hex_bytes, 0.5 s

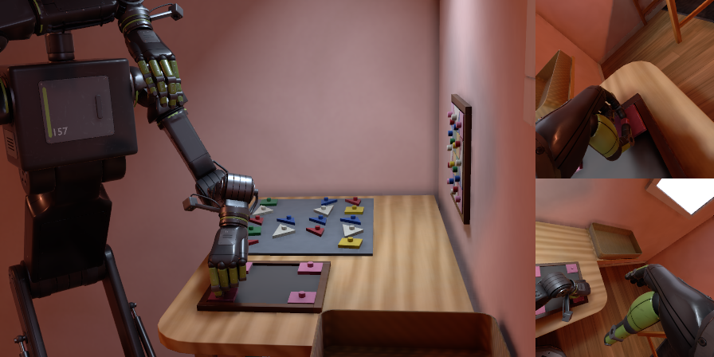R -212 114 1229, 0 100 0, 56 0 -83, 96, tips 15 -12 123, 21 106 124, 4 106 125, -13 107 122, -28 104 102. L -119 514 1184, 0 100 1, 19 -1 98, 2, tips 18 -33 106, 18 -57 108, 7 -44 63, -10 -43 56, -22 -42 51. Base. Camera 1311, -1 23 97, 100 6 0

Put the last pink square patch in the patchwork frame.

80080080080080080000080080080080080080080080080080080080080080080081D7E7834800800800FFF7EC81480C8008008008007F3801800800800800800800800800800
